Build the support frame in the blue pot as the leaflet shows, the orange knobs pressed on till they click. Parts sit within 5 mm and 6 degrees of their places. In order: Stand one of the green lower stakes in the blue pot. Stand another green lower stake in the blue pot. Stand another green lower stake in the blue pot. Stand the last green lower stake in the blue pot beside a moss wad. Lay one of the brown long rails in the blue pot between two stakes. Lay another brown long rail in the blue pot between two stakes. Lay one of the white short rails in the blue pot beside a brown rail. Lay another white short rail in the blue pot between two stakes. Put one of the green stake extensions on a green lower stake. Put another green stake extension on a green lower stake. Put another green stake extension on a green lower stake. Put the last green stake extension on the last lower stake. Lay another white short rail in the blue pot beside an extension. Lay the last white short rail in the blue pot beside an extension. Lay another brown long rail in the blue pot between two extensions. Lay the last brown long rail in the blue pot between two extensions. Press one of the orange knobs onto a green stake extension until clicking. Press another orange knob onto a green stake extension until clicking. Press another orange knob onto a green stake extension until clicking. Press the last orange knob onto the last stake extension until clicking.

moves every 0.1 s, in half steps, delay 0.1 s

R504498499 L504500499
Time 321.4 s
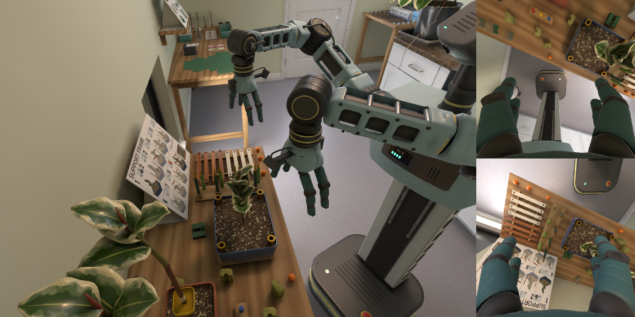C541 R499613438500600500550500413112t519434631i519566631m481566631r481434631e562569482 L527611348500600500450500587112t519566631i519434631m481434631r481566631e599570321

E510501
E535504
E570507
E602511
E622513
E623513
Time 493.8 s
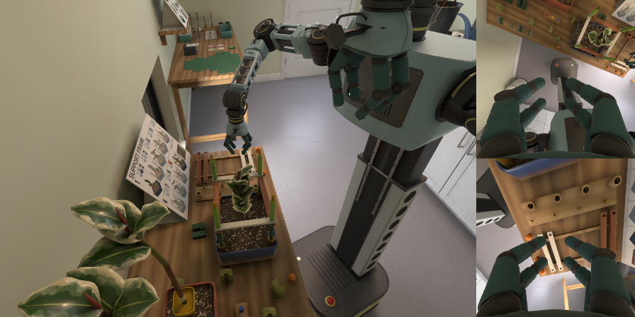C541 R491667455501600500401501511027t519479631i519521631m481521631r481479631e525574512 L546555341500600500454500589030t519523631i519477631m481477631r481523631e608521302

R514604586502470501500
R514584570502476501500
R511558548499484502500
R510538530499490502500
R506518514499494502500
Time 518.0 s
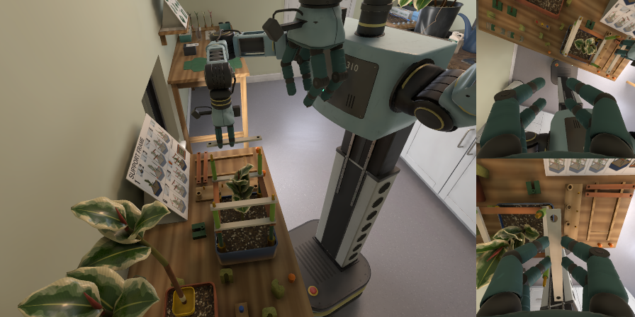C541 R483626415500600500488500599012t519486630i519513631m481515631r481487631e483575491 L528555353500600500455500589030t519523631i519477631m481477631r481523631e590521314

hold
hold
hold
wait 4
R503500504
hold
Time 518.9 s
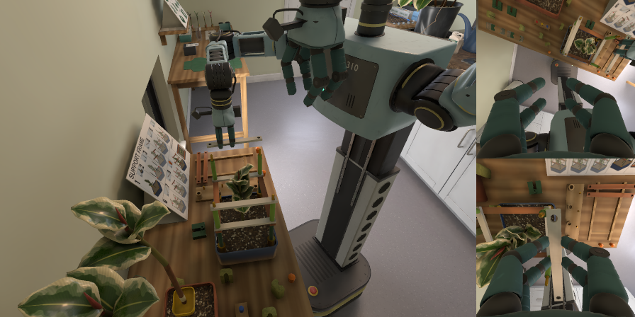C541 R483626414500600500488500599012t519486630i519513631m481515631r481487631e482575490 L528555353500600500455500589030t519523631i519477631m481477631r481523631e590521314

hold
hold
hold
R505506482500504500500t500517493i500469481m500470482
R506512465500508500500
R507518461500508500500
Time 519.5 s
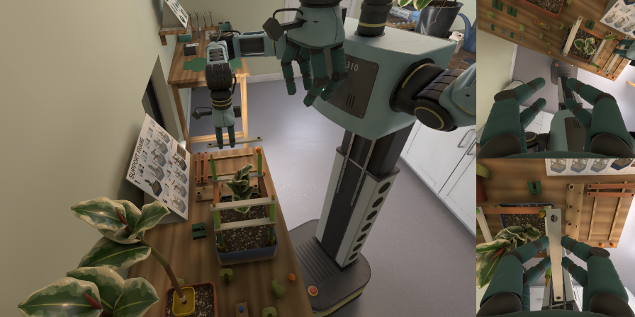C541 R483627413501600500489500599012t519486630i519513631m481515631r481487631e482575490 L528555354500600500455500589030t519523631i519477631m481477631r481523631e590521314

R505518469
hold
R503506495
hold
hold
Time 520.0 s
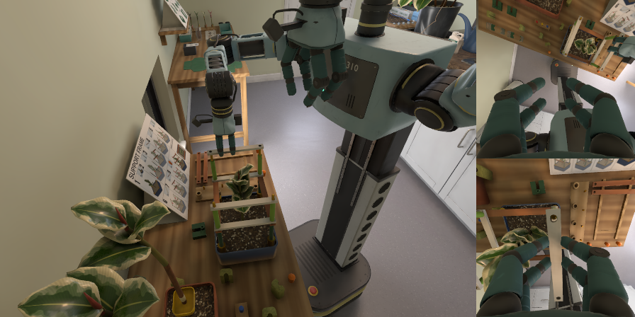C541 R483630408501600500492500600012t519485630i519513631m481515631r481487631e481576485 L528555353500600500455500589030t519523631i519477631m481477631r481523631e590521314

hold
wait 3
R502500501
R504504502
R502508501
R502510501
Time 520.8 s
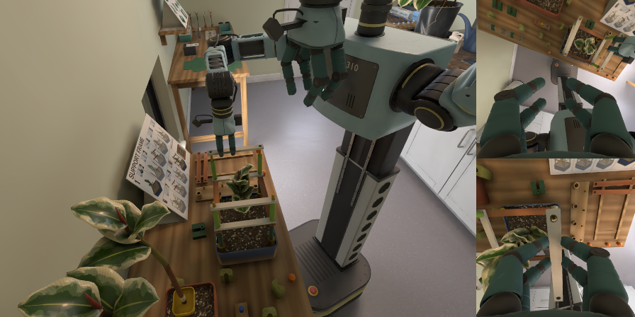C541 R483630408501600500492500600012t519485630i519513631m481515631r481487631e481577485 L528555353500600500455500589030t519523631i519477631m481477631r481523631e590521314

R502510501
R502512501
R504512502
R504512502
R504512502
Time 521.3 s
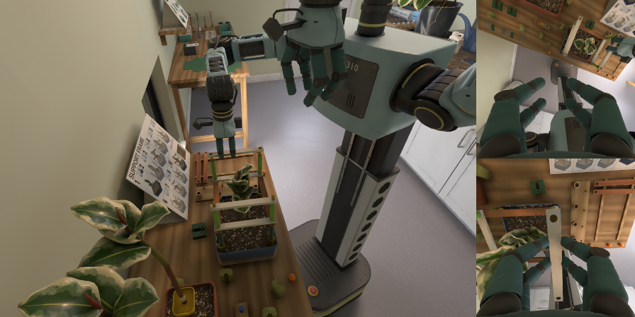C541 R483632408501600500492500600012t519485630i519513631m481515631r481487631e481577485 L528555353500600500455500589030t519523631i519477631m481477631r481523631e590521314

R502512501
R502514501
R503512499e499498497
R503512499
R502512501
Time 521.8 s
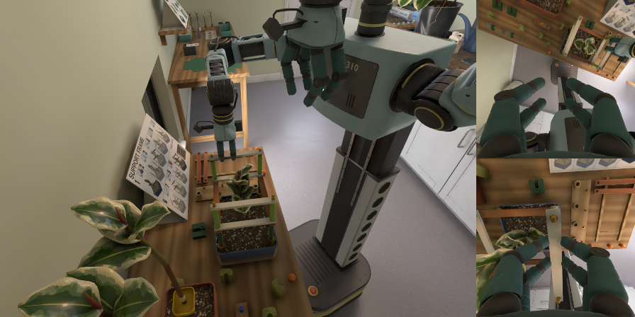C541 R484635408501600500492500600012t519485630i519513631m481515631r481487631e481578485 L528555353500600500455500589030t519523631i519477631m481477631r481523631e590521314

R502512501
R502512501
R502510501
hold
R502498501
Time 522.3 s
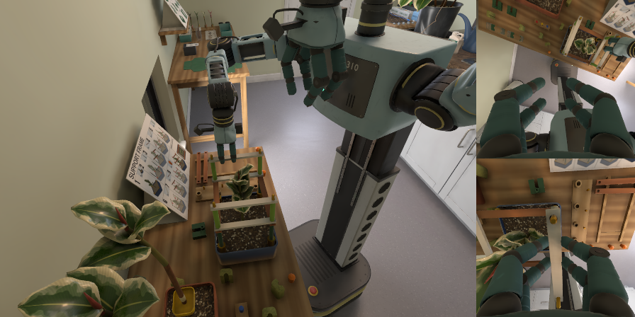C541 R484637408501600500492500600012t519485630i519513630m481515630r481487631e481579484 L528555353500600500455500589030t519523631i519477631m481477631r481523631e590521314

hold
hold
hold
hold
hold
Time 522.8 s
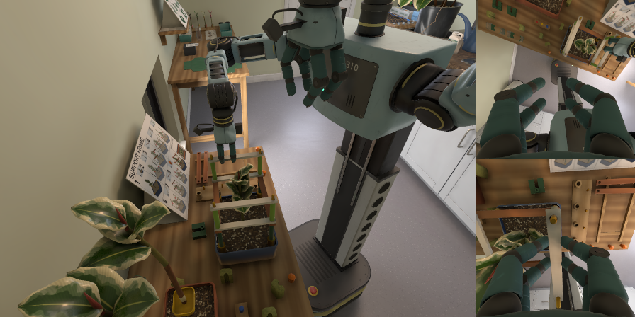C541 R483637408501600500492500600012t519485631i519513630m481515630r481487631e481579484 L528555353500600500455500589030t519523631i519477631m481477631r481523631e590521314

Rt500512496i500477488m500478489r500522489
R502498501t500504499i500493498m500493498r500507498
R502496501t500499500i500501500m500501500r500499500
Rt500497500i500504500m500504500r500497500
Rt500496500i500504500m500504500r500496500
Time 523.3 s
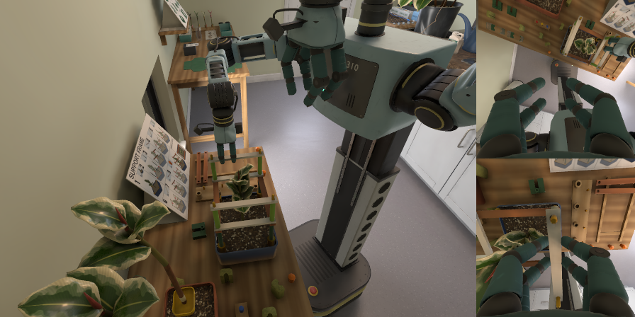C541 R483637408501600500492500600015t519484631i519515631m481516631r481485631e481578484 L528555353500600500455500589030t519523631i519477631m481477631r481523631e590521314

R502492501
R503476504500498500500i500503500r500496500
R501456507500494500500t500499500i500503500m500501500
R494448524500482500500t500499500m500501500
R486450545500468500500i500502500m500501500
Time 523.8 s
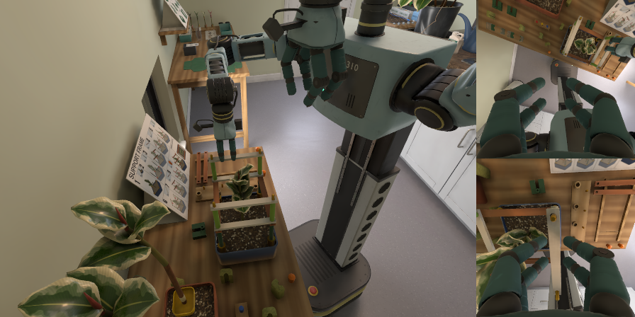C541 R483633409500600500490500600023t519480631i519519631m481520631r481480631e481577485 L528555353500600500455500589030t519523631i519477631m481477631r481523631e590521314

R475470568500456500500m500501500r500499500
R466496584500446500500
R456534596502436501500
R448568602502426501500
R445598600502418501500
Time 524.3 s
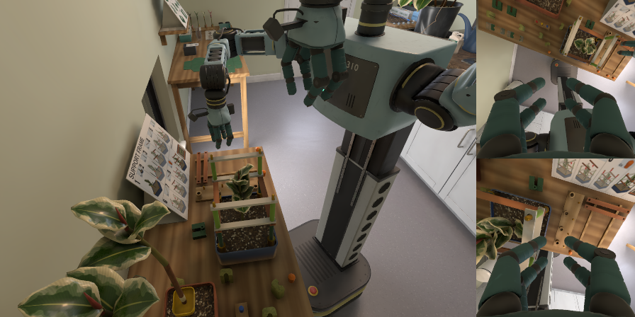C541 R477631423500600500458500591025t519479631i519521631m481521631r481479631e485575497 L528555353500600500455500589030t519523631i519477631m481477631r481523631e590521314

R444616593502414501500
R446628585499414502500
R446634580501416503500
R447638578499418502500
R449638575501418503500
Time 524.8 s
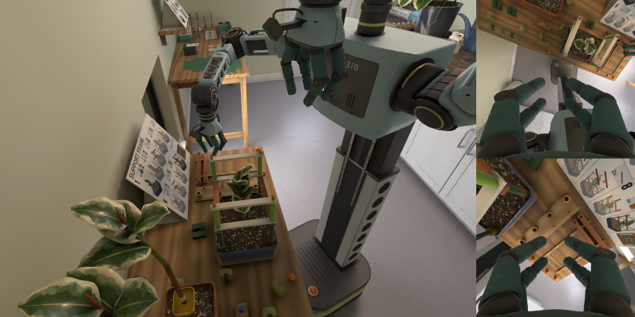C541 R466655441501600500415501553025t519479631i519521631m481521631r481479631e493579509 L528555354500600500455500589030t519523631i519477631m481477631r481523631e590521314

R449638573499420502500e500528491
R450636571501424503500e494530481
R455620562499436502500
R462602553499450502500
R473572536499466502500
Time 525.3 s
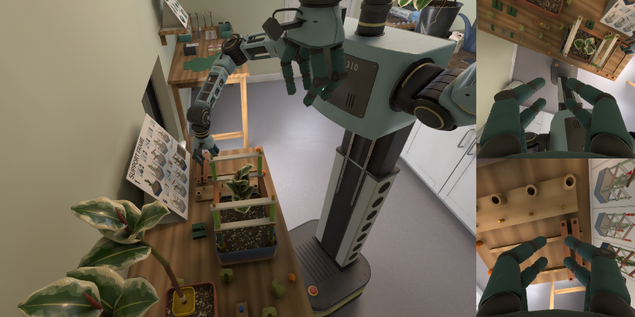C541 R456682455501600500400501504025t519479631i519521631m481521631r481479631e493584507 L528555354500600500455500589030t519523631i519477631m481477631r481523631e590521314

R484546523501478503500
R492524512
hold
R500502500499498502500
hold
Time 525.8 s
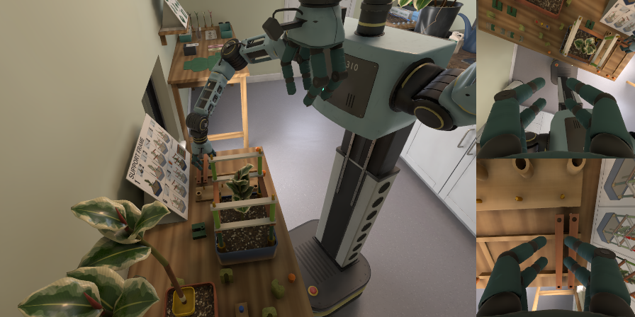C541 R452690459500600500400500492025t519479631i519521631m481521631r481479631e492588505 L528555354500600500455500589030t519523631i519477631m481477631r481523631e590521314

hold
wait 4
R502498496
hold
hold
hold
